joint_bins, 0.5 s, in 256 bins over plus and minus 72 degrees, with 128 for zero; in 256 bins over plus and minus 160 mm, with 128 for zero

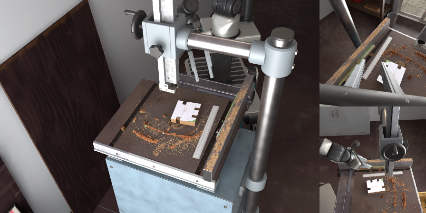R joints 43 10 8 115 49 36 112, 519 -198 1179, 62 13 -77, 0 -99 -17, 45. Torso joints 286. Camera 1599 -406 2035, -74 2 -67, 9 99 -7

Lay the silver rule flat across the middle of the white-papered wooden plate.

108 148 134 130 134 69 149 79 128
